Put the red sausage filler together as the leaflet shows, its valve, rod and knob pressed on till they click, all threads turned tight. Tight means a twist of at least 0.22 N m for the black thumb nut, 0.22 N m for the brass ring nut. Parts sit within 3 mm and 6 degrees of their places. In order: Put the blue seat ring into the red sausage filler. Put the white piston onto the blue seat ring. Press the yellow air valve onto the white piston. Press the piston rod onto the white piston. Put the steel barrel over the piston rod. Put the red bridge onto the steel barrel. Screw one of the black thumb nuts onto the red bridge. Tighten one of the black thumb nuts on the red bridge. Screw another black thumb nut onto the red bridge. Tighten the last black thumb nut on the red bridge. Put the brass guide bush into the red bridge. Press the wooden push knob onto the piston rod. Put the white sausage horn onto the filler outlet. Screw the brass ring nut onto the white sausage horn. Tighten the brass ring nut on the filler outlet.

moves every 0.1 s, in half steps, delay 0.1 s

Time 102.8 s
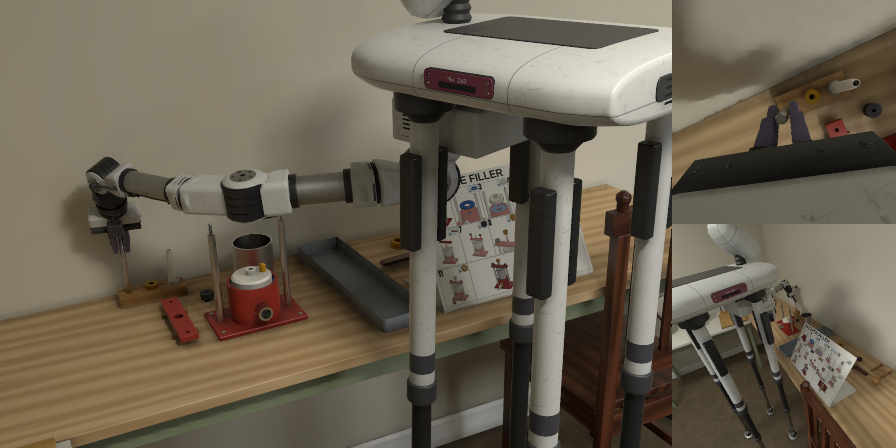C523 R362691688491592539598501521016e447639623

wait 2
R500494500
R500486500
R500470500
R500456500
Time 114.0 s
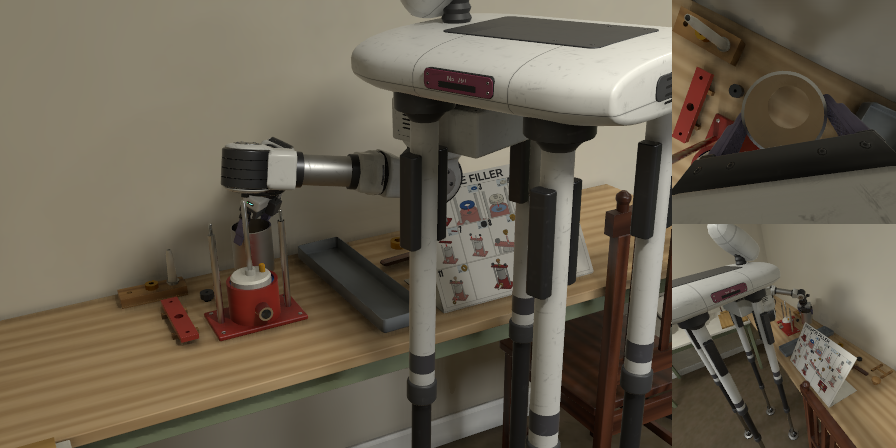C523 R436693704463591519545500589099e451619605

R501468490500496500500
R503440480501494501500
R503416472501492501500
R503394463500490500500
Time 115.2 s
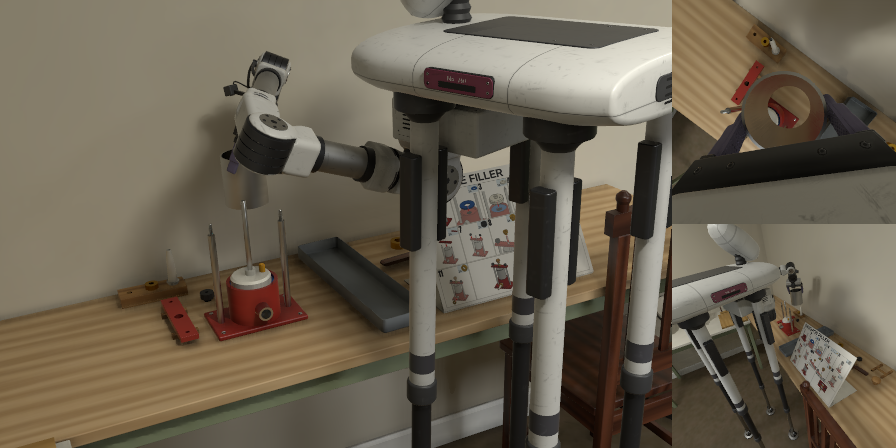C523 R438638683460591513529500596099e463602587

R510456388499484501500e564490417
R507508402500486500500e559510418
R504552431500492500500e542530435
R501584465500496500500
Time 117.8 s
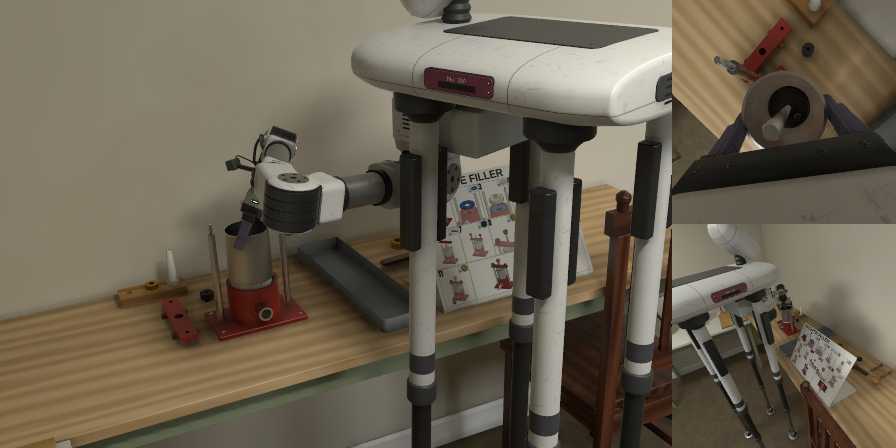C523 R439676659459591507517500598099e474622564

R503508500
R503508500
R503508500
R503508500
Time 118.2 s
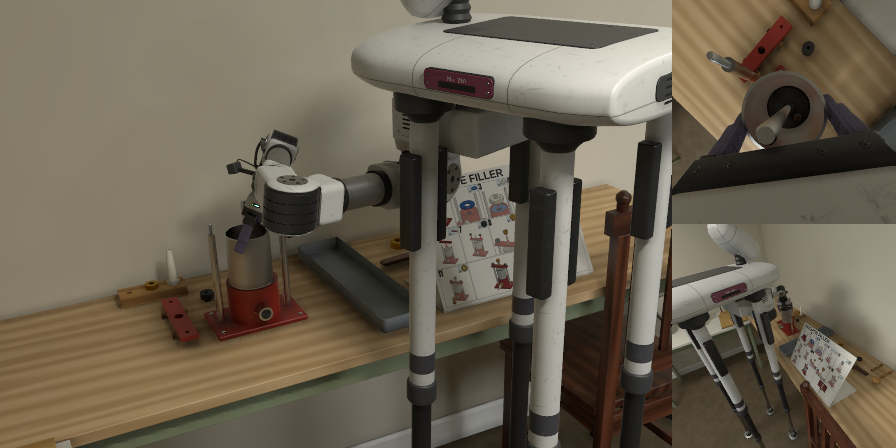C523 R439678659459591507517501598099e474623565

R501508499
R500506500
R500504500
hold
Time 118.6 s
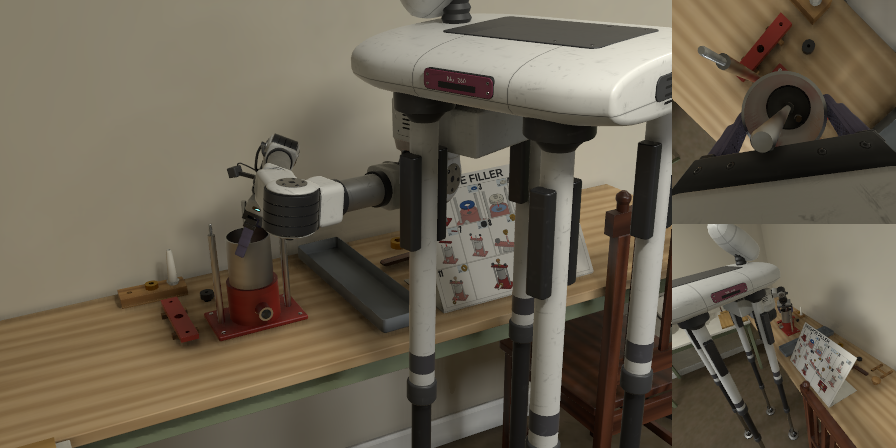C523 R439680659459591507517500598099e474624564

hold
R500500500500500500510
R500500500500500500509
hold
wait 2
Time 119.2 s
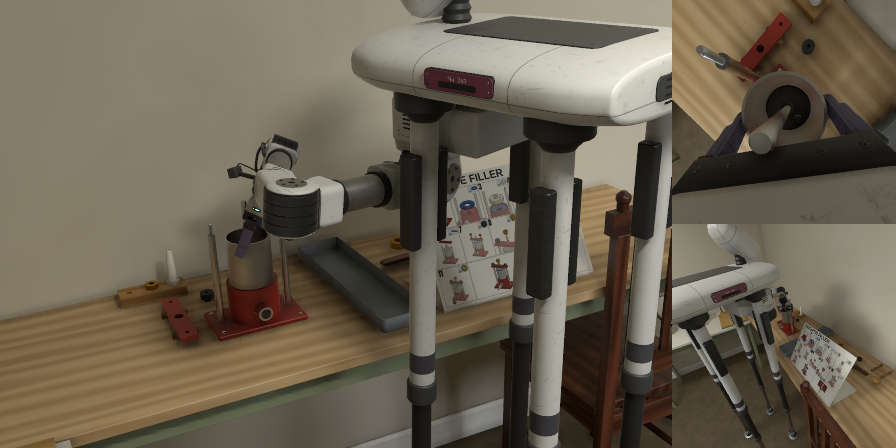C523 R439680659459591507517501598108e473624565

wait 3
R506488500
R511474500
R513458501499504499500
R506448511496508496493
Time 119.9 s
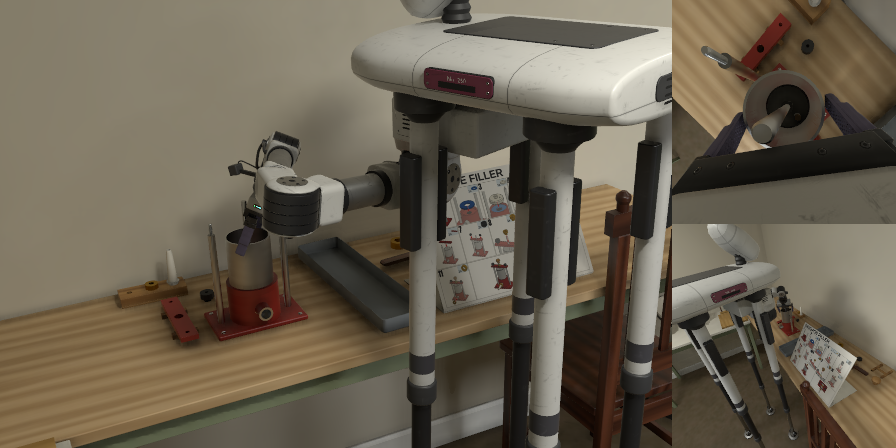C523 R440679659459591507517500598108e474623564

R475450540490518493500
R441458562486530489486
R407470559483540483500
R387482540483544483490
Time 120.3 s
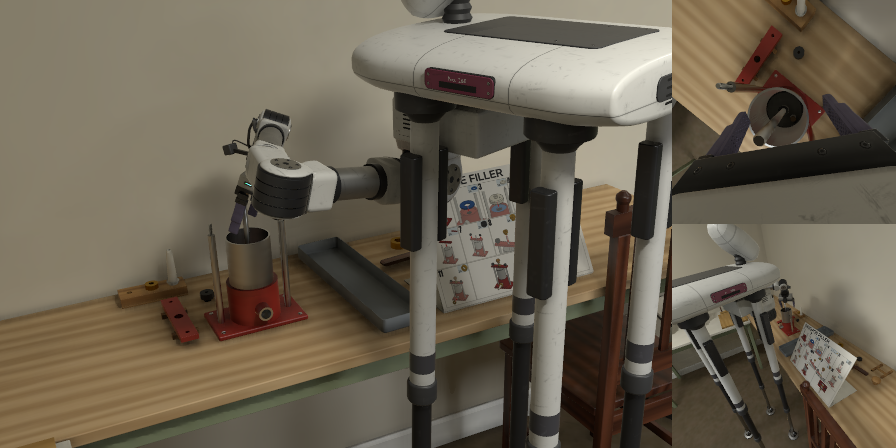C523 R436668666464593506530505595095e468617572

R381508511484548482500
R387536486484552482493
R407572466486550480500
R429600455489546483494
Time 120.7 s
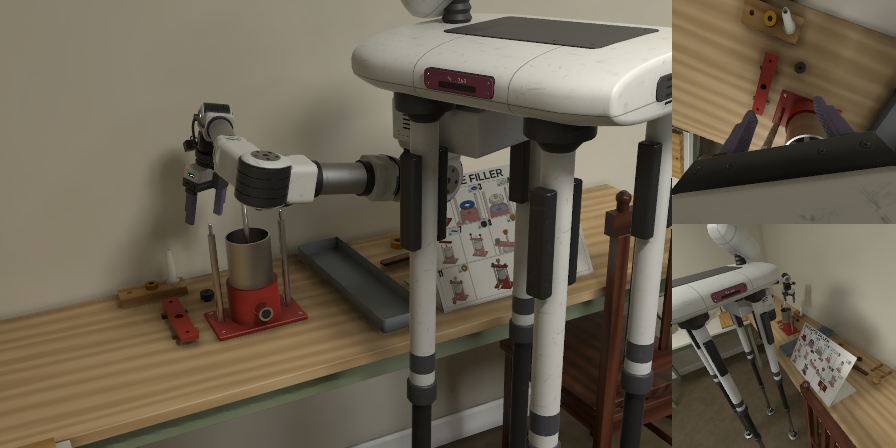C523 R413668669479598504561510579078e460618584

R452618449490544484500
R465620448493542484495
R473612453494538486500
R479600462497532489500e499560501
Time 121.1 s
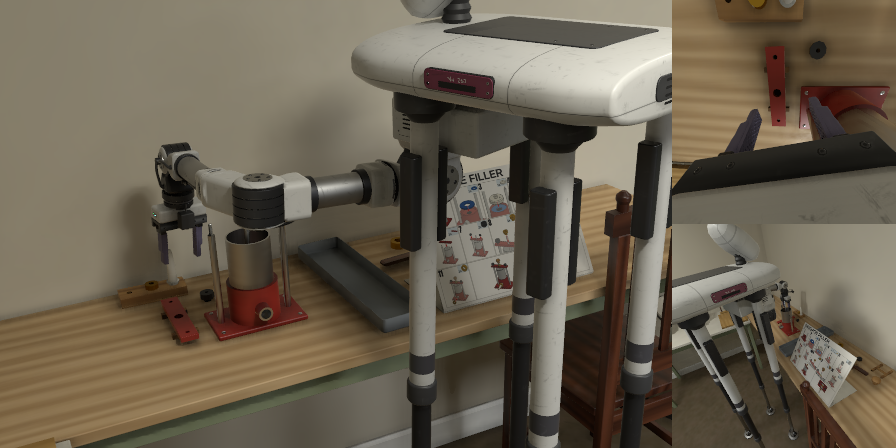C523 R401690660492600501583506555067e458630585

R487582476499522493500
R492568486499510496500
R496548493499504499500
R500540497
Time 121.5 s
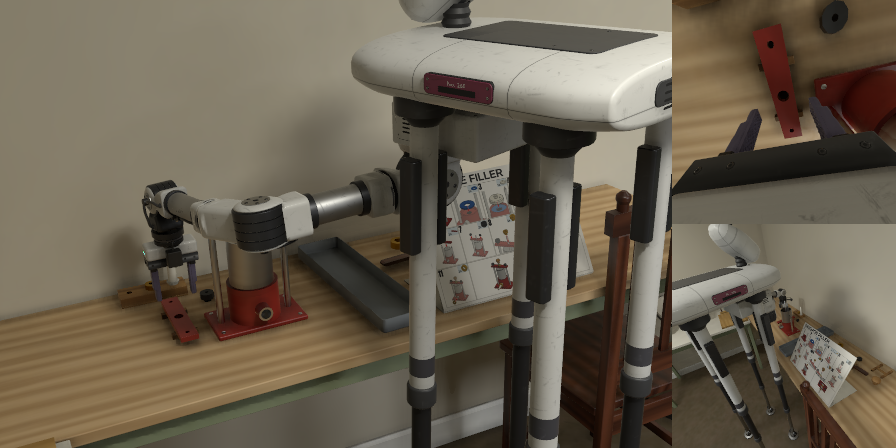C523 R398708654499600500591501541067e457640586

R500522500
hold
hold
hold
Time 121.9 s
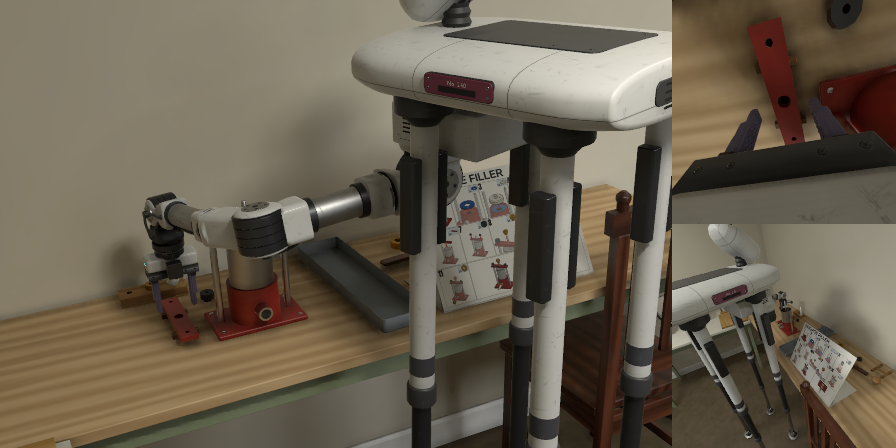C523 R397713654499600500592501540067e457643587

hold
R500508500
R500518500
R500528500501500501500
R500532500
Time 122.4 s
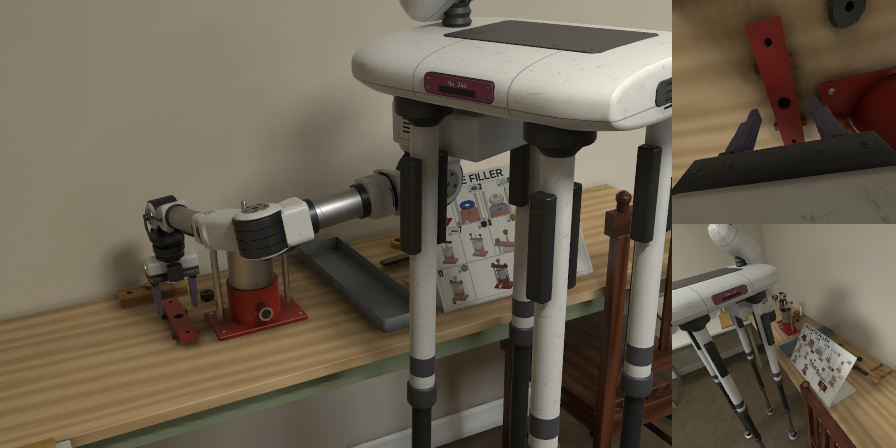C523 R397716654499600500592501540067e457643587

R501530499
R500524500
R500520500
R500518500
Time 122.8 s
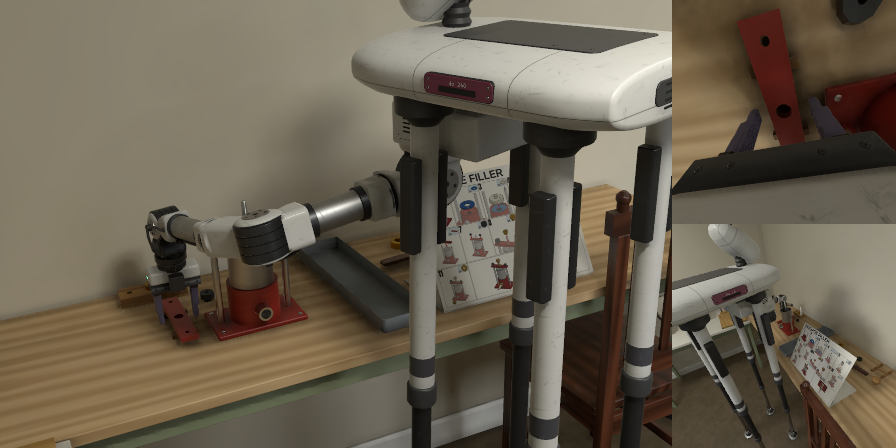C523 R397721654498600500591501540067e458646587

hold
hold
R500500500
R500500500500500500461
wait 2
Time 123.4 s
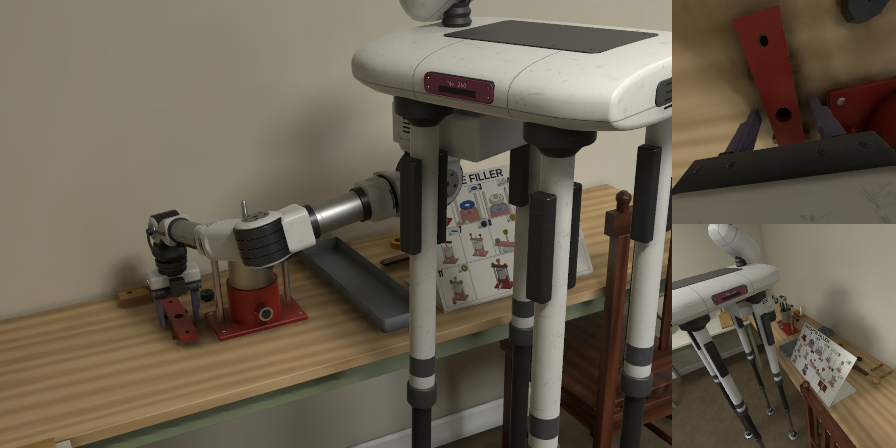C523 R397723654498600500591501540067e458648587

hold
hold
hold
hold
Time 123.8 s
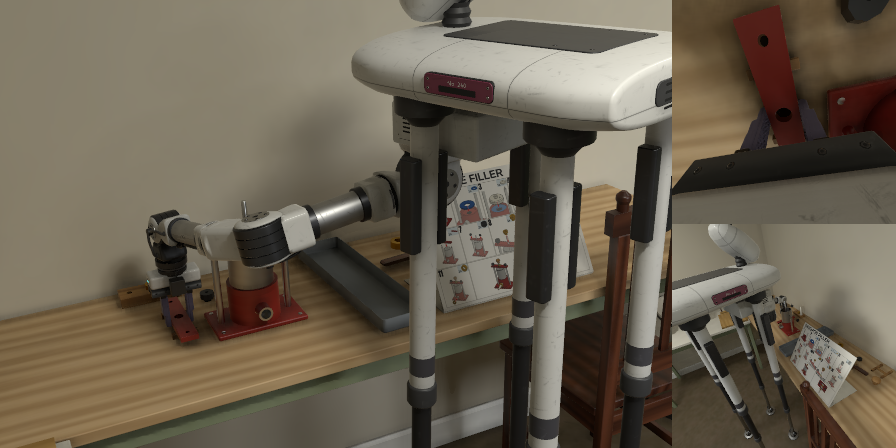C523 R397723654498600500591501540040e458648587

hold
R500496500
R500486500
R500472500
R499460499
R499456499
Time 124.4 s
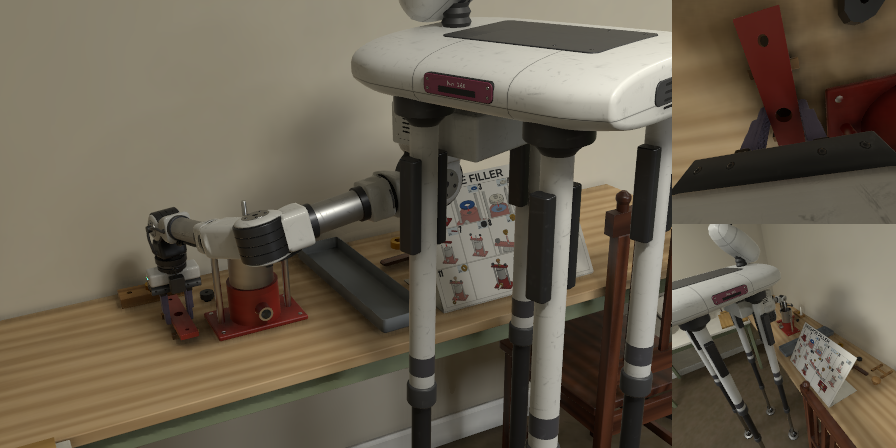C523 R397721654498600500591501540040e458646587

R500462500
R501474501
hold
R500496500
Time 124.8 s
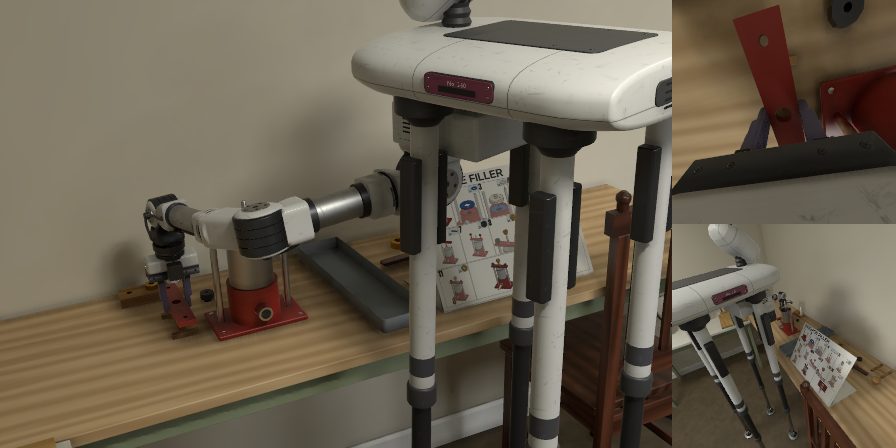C523 R397714654498600500591501540040e458642586

hold
hold
R503488503500504500500
R506476506500510500500
R511456511500520500500
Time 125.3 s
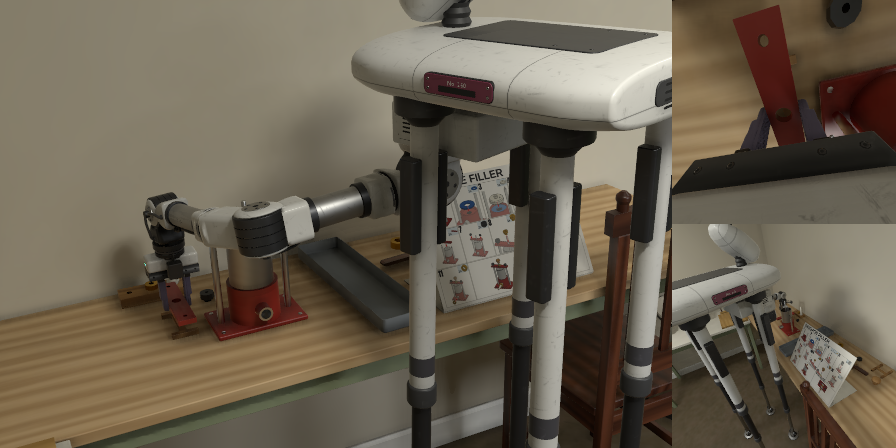C523 R398713654498600500592501540040e458642586

R518440516500530500500
R524416521500540500500
R528400525500548500500
R534388528500554500500
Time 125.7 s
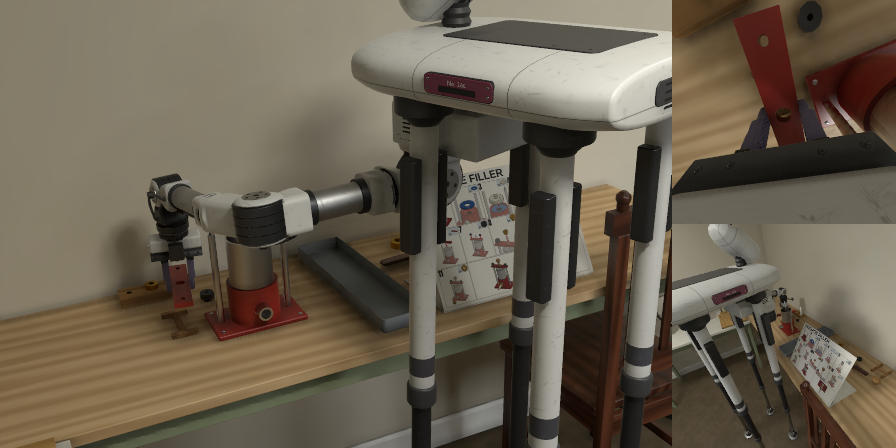C523 R400703656498600500597502524040e458636585

R535384530499558499500
R535380530499556499500e500450511
R537380531499552499500
R541382527500552500500
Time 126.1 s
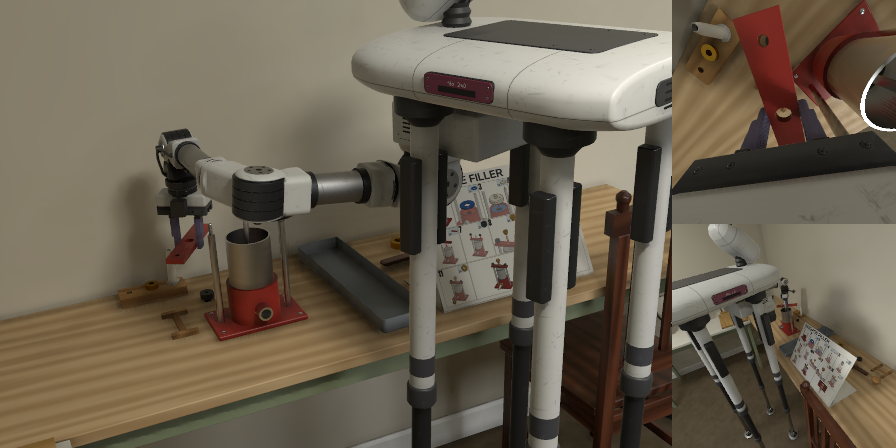C523 R407681662498600500599502485040e458624586

R547386521500554500500
R558398510501560499500
R566414499500564497500e521452484
R575444482499566499500e533454467
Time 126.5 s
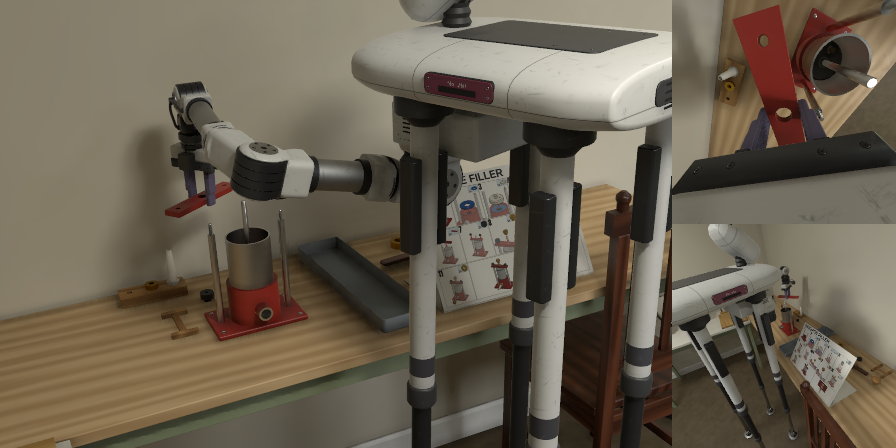C523 R418654667498600501583502444040e459614588

R579470469500562500500e535476453
R578492462500550500500
R568502463500538497500
R547516473499524499500
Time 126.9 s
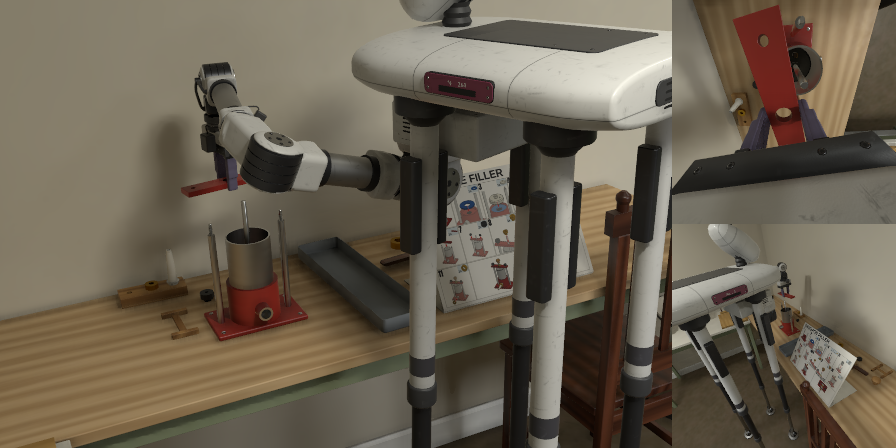C523 R434647662498600501552502414040e466609579

R525524486499514499500
R508526494
R501520499501502499500
R500510500
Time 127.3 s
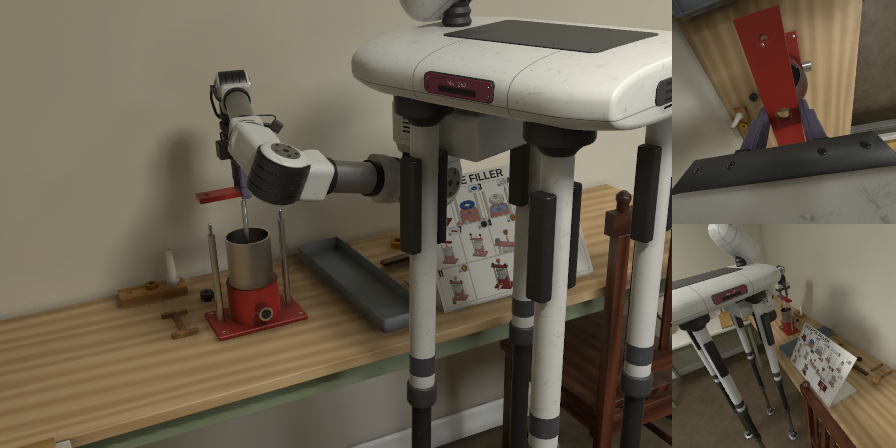C523 R441651659499600500540500409040e468612574

R500502500
hold
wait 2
R500504500
R501512499
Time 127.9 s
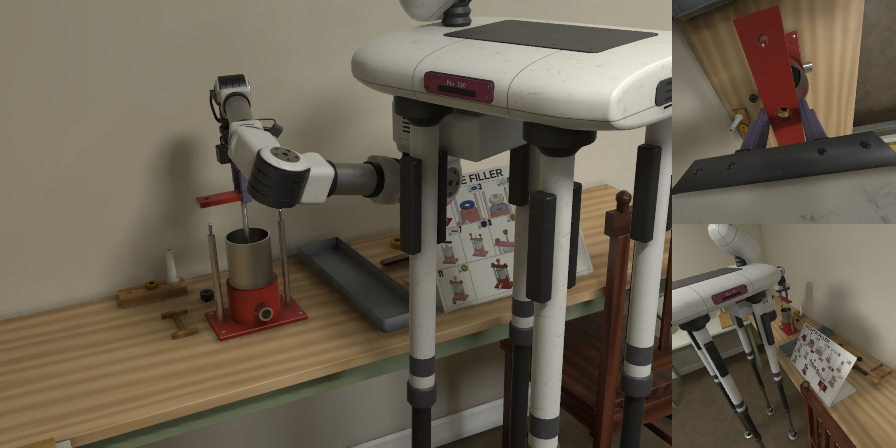C523 R441652658499600501540501409040e468614574

R501522499
R501528499
R500532500
R500530500
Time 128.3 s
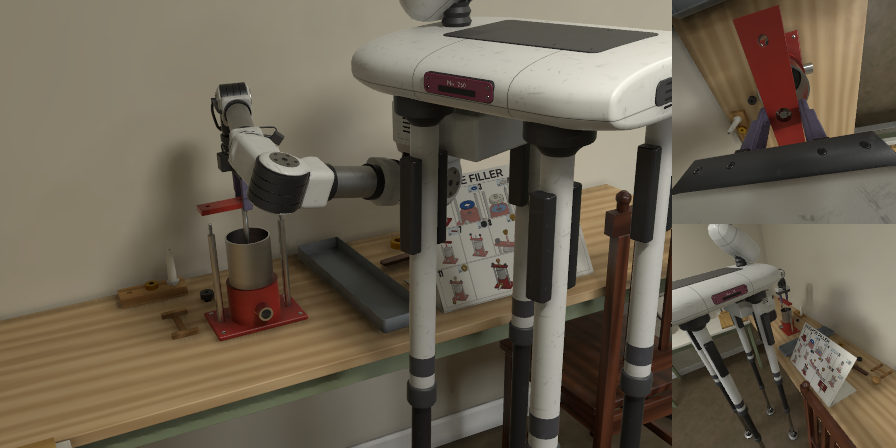C523 R441657658499600501540501409040e468616573

R500522500
R500512500
R500504500
hold
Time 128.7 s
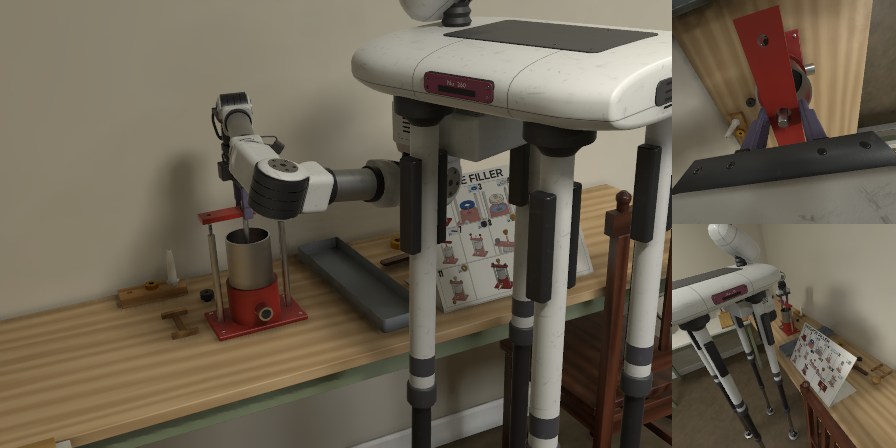C523 R441662658499600501541501409040e468618572

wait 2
R500500500
R500504500
R500508500
R500510500
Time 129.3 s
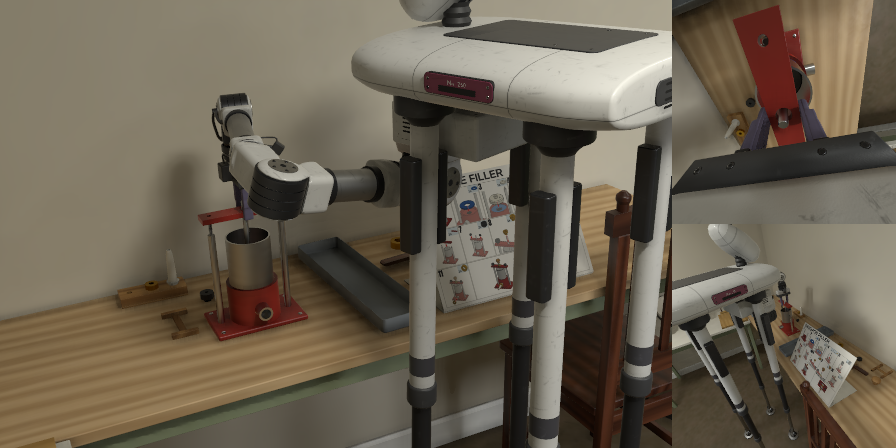C523 R441662658499600501541501409040e468619572

R500510500
R500508500
R500508500
R500508500
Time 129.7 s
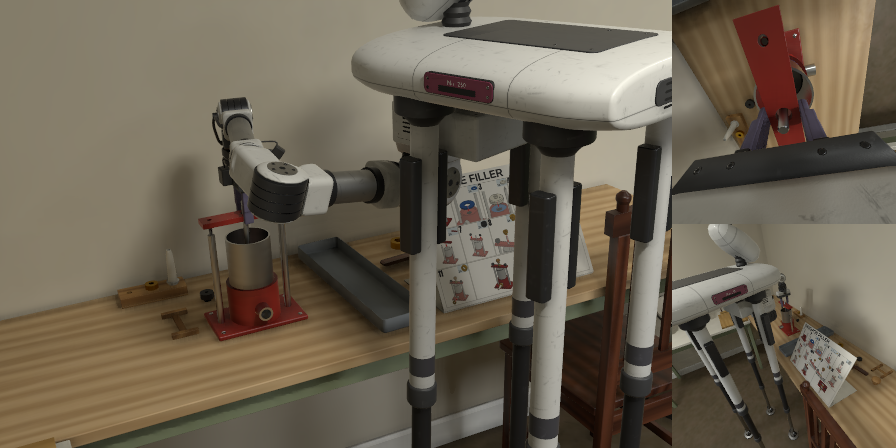C523 R441665658499600501540501409040e468620572

R500510500
R500510500
R500510500
R500508500
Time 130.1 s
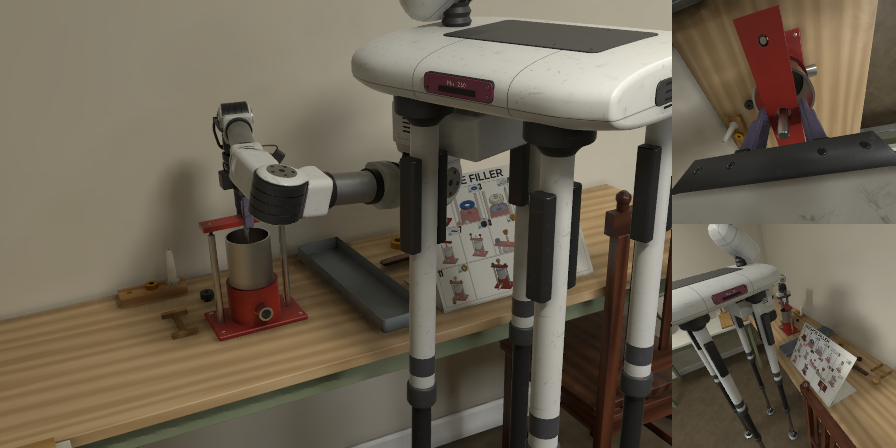C523 R441667658499600501541501409040e468621572

R500508500
R501508499
R501508499
R500508500
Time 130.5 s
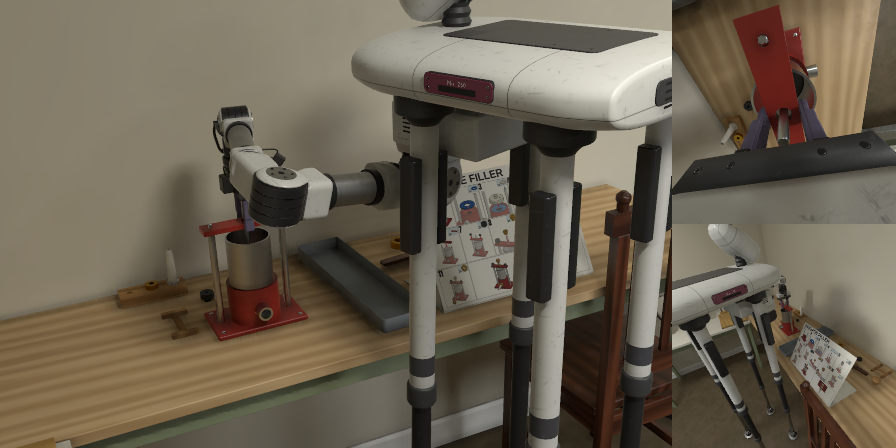C523 R441669658499600501541501409040e468622572

hold
hold
hold
R500500500500502500510
R500500500500502500509
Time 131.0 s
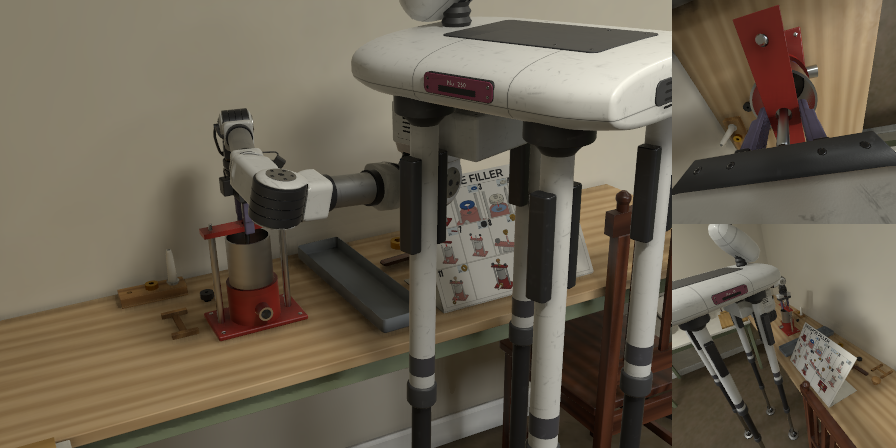C523 R441670658499600501541501409040e468622572

R501500501500500500500
hold
hold
hold
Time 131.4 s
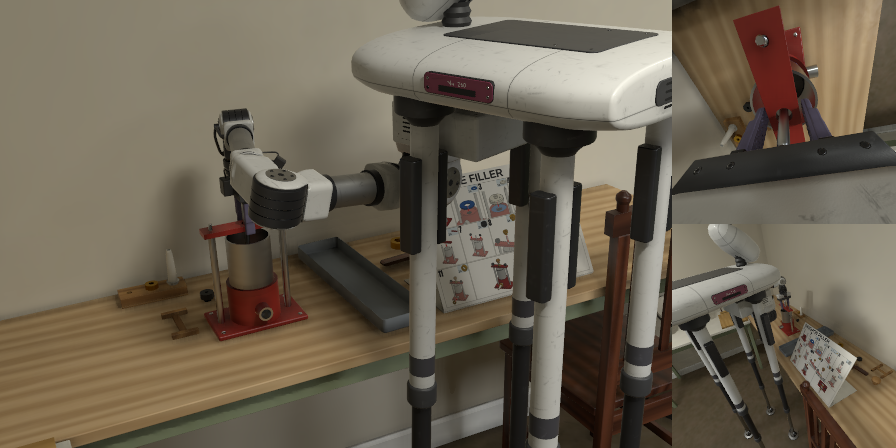C523 R441670658499600501540501408050e468623572

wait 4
R499488499
R497472497
R497450497
R497436500500498500500
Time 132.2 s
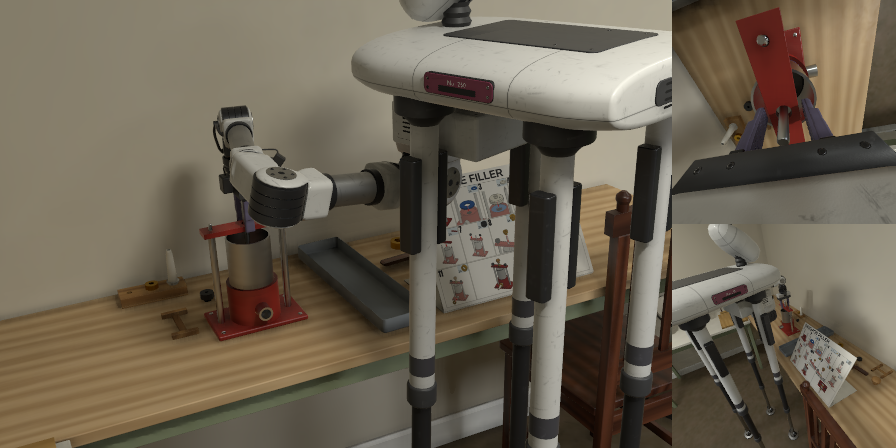C523 R441669658499600501540501408049e468621572

R486430503500494500500
R469434503500484500503
R439456507500464500500
R415480511500446500504
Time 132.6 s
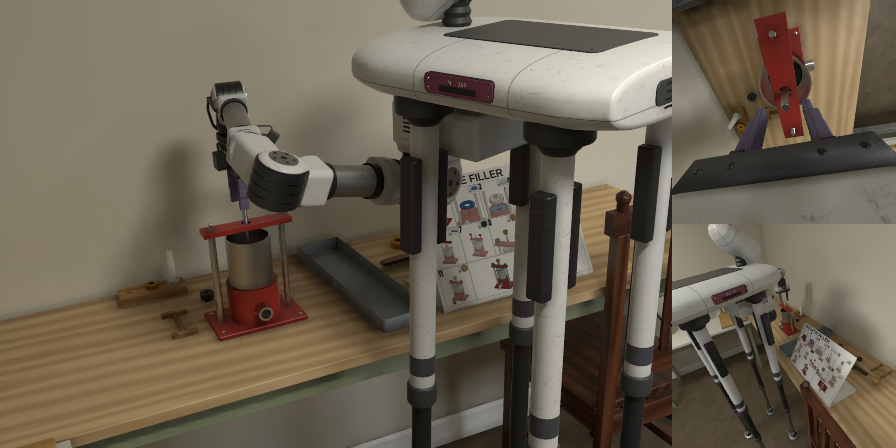C523 R438654658499600501545501411049e468614574

R411506516500434500500
R419524518500428500500
R438550525500424500500
R453574533499424501504
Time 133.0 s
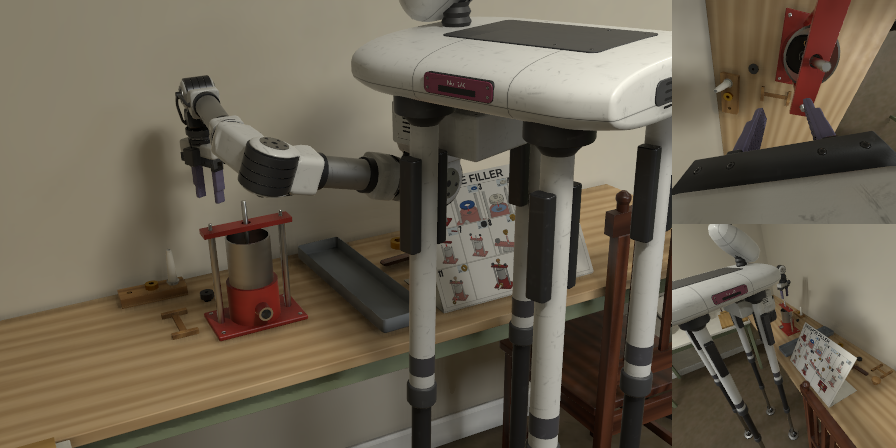C523 R421653661499600501578501438053e463611582

R475600540499426501500
R490614544500428500500
R501620544501428501500
R506614542500432503503
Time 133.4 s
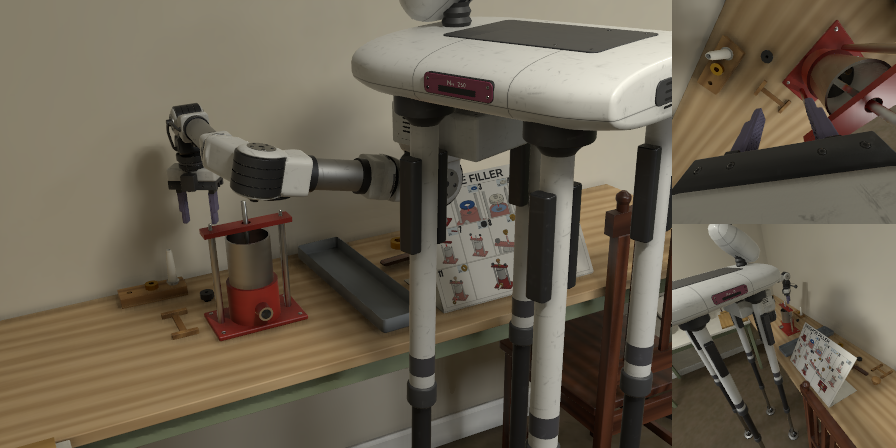C523 R414671669500600500599500486057e458616589

R509598537500442503500
R507578530500452500500
R506554520500466500500
R503534511500478500500
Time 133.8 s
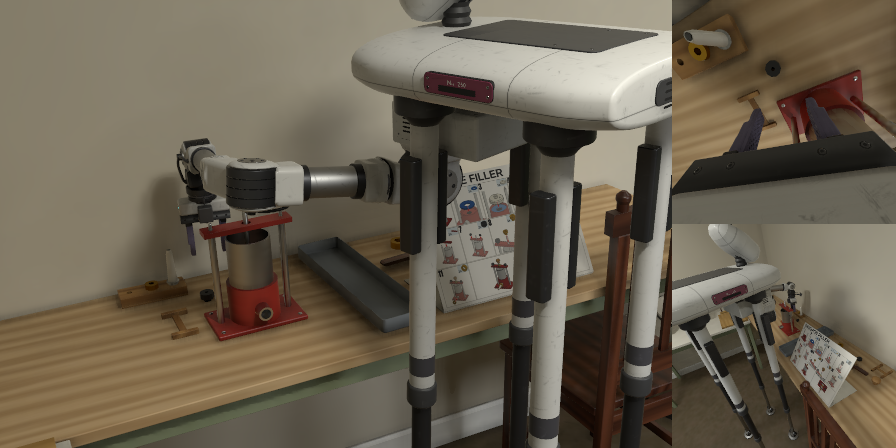C523 R415692677499600500596501528060e454624595

R503516506501490501500
hold
hold
hold
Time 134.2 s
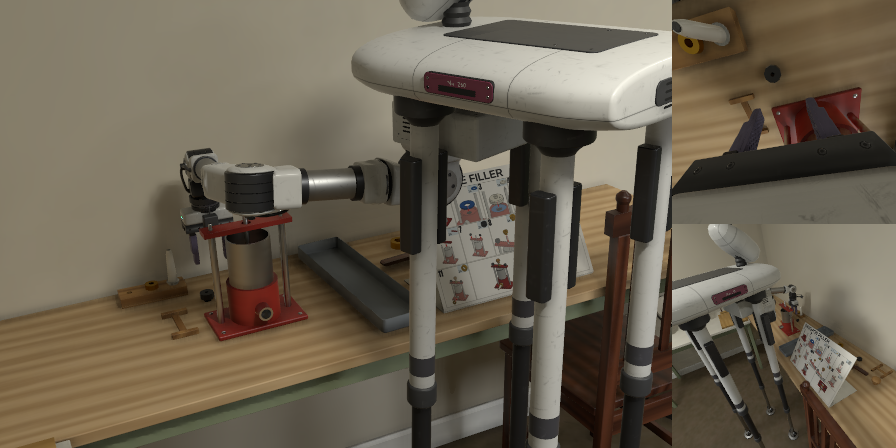C523 R416696678499600500593501538060e453626596

R500502503
R501514507500502497500e497490511
R501534516499502496500e493482527
R497552523500502494500e490470544
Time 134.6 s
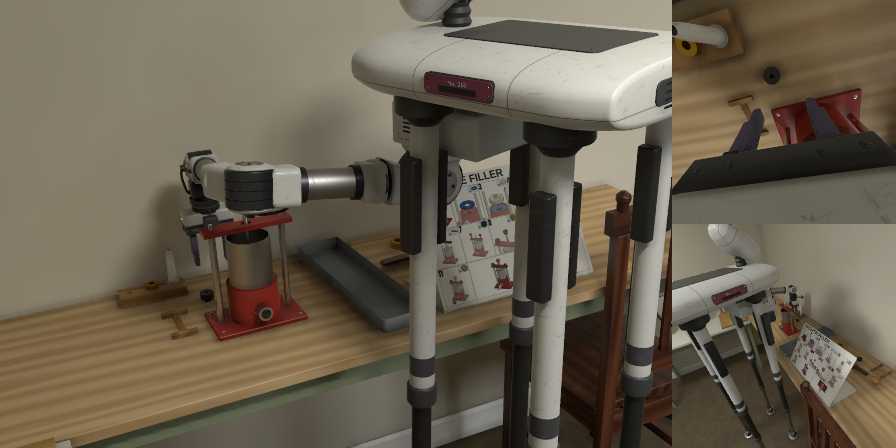C523 R416698679500600500593500537060e453626597

R490560524499502496500e490462555
R480558517500500500500e492456562
R472548511500498503500e494460559
R469534506501498504500e499466547
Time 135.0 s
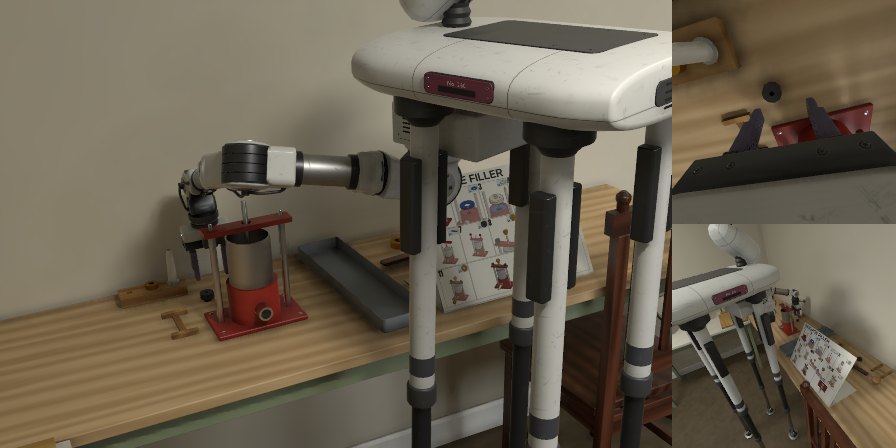C523 R413710684501600500593499536060e451619608

R475518503503498506500e500476531
R486506500501498504500
hold
hold
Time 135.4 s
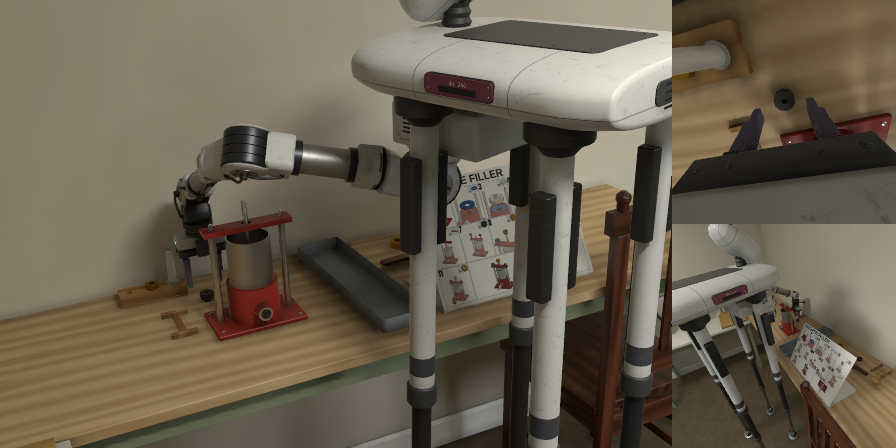C523 R409714684499600501593501538060e451614615

R500510500
R497520500
R497530500500500503500
R497534500500498503500
R499532499
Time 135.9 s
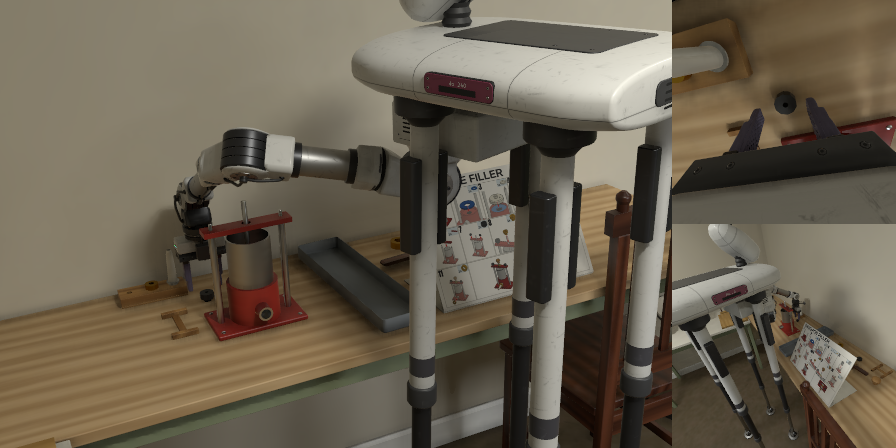C523 R408716684499600501593501538060e450616615

R499524499
R499520499
R500518500
hold
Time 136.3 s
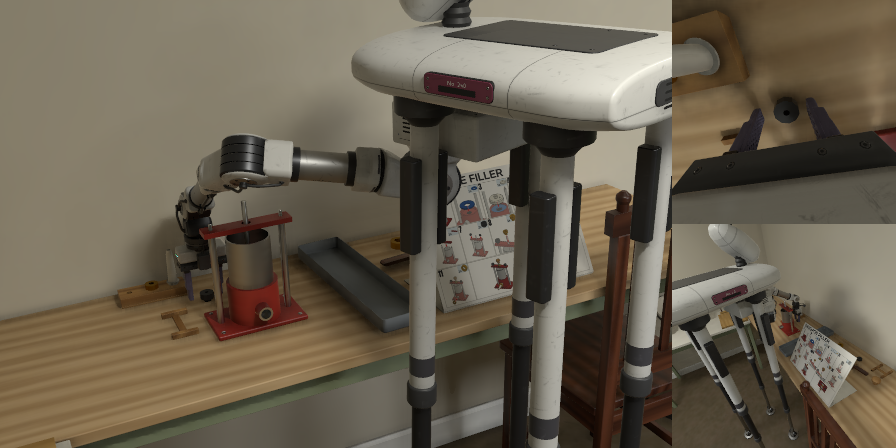C523 R408723684498600501592502539060e449619616

R500504500
hold
R500500500500500500462
hold
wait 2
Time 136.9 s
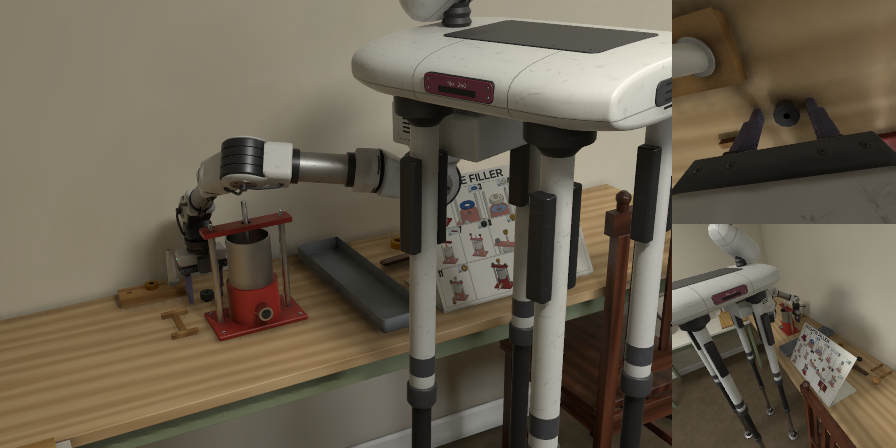C523 R408724684498600501592502539060e449620617

hold
hold
hold
hold
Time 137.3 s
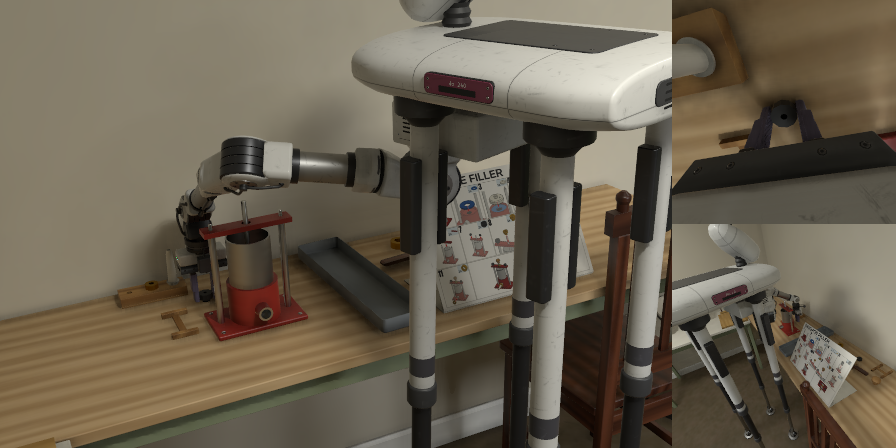C523 R408724684498600501592502539033e449620617

R500496500
R500486500
R500474500
R500462500
R500460500
